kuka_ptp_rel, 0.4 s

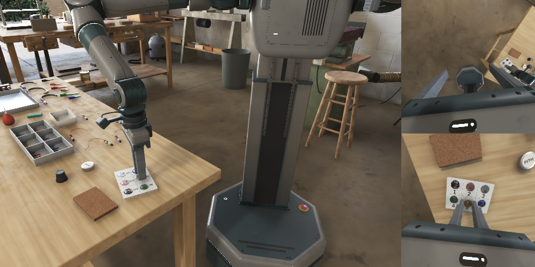R joints 79 72 -119 116 67 -57 105, 416 -444 28, -1 0 -100, -81 -59 0, 25. L joints 112 3 -86 68 -72 103 -112, 625 -61 515, 0 0 -100, 0 -100 0, 128. Torso joints 746. Camera 1065 -150 528, -87 -14 -47, -17 99 1

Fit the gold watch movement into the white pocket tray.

R: PTP_REL {A1 -0.17, A2 -0.11, A3 0.03, A4 -0.27, A5 0.02, A6 0.17, A7 -0.11}
R: GRIP(19.7)
L: PTP_REL {A1 -0.01, A2 -0.02, A3 0.00, A4 -0.06, A5 -0.01, A6 0.01, A7 -0.04}
